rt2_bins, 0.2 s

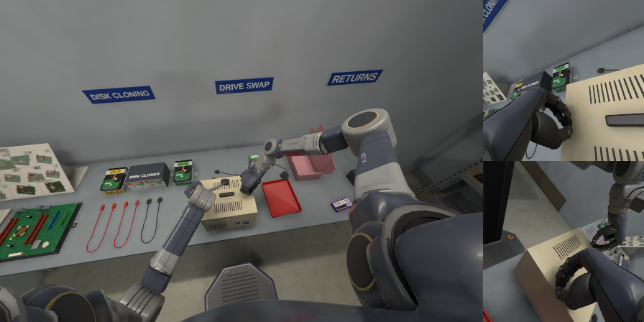R 449 -116 999, 0 0 -100, -39 92 0, 12, tips 14 34 124, 25 60 126, 6 61 125, -10 42 56, -22 42 51. L 454 106 997, 0 -1 -100, -90 -43 1, 12, tips 15 -33 124, 24 -61 126, 6 -60 124, -10 -43 56, -22 -42 51. Base. Head -10 52. Camera 109 -11 1677, 60 -11 -79, -17 -98 0

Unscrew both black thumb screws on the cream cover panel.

0 128 128 128 128 127 206 255 128 128 128 128 128 128 128 128 128 128 128 128 128 128 128 128 128 128 129 129 207 254 128 128 128 128 129 127 128 128 128 128 128 128 128 128 128 128 128 128 128 128
